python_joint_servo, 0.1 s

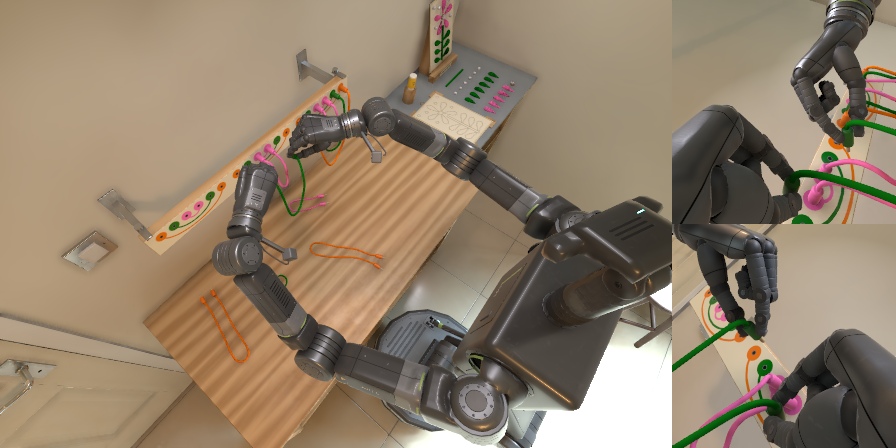R joints 81 18 -46 74 77 -43 -20, 644 33 471, 52 51 -69, 31 64 70, 2, tips 15 33 124, 16 57 126, 7 45 63, -10 42 56, -22 42 51. L joints 68 19 -9 77 82 -65 -62, 640 133 500, 71 -49 -51, 0 72 -69, 2, tips 13 -35 125, 16 -58 126, 7 -44 64, -10 -43 56, -22 -42 52. Torso joints 333. Base. Camera 208 368 1100, 32 -35 -88, -77 -64 -2
right.servo_j([1.405, 0.307, -0.806, 1.299, 1.344, -0.746, -0.343])
right.gripper.move(0.002)
right.move_thumb(0.015, 0.033, 0.124)
right.move_index(0.016, 0.057, 0.126)
right.move_middle(0.007, 0.045, 0.063)
right.move_ring(-0.010, 0.042, 0.056)
right.move_little(-0.022, 0.042, 0.051)
left.servo_j([1.184, 0.328, -0.156, 1.346, 1.424, -1.143, -1.077])
left.gripper.move(0.002)
left.move_thumb(0.013, -0.035, 0.125)
left.move_index(0.016, -0.058, 0.126)
left.move_middle(0.007, -0.044, 0.064)
left.move_ring(-0.010, -0.043, 0.056)
left.move_little(-0.022, -0.042, 0.052)
torso.move(0.333)
base.move(0.000, 0.000, 0.000)

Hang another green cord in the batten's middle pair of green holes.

right.servo_j([1.408, 0.309, -0.776, 1.287, 1.405, -0.688, -0.558])
right.gripper.move(0.000)
right.move_thumb(0.017, 0.047, 0.120)
right.move_index(0.019, 0.042, 0.120)
right.move_middle(0.007, 0.044, 0.064)
right.move_ring(-0.010, 0.043, 0.056)
right.move_little(-0.021, 0.042, 0.051)
left.servo_j([1.195, 0.309, -0.145, 1.304, 1.437, -1.122, -1.100])
left.gripper.move(0.000)
left.move_thumb(0.014, -0.045, 0.122)
left.move_index(0.017, -0.049, 0.123)
left.move_middle(0.007, -0.045, 0.063)
left.move_little(-0.021, -0.041, 0.051)
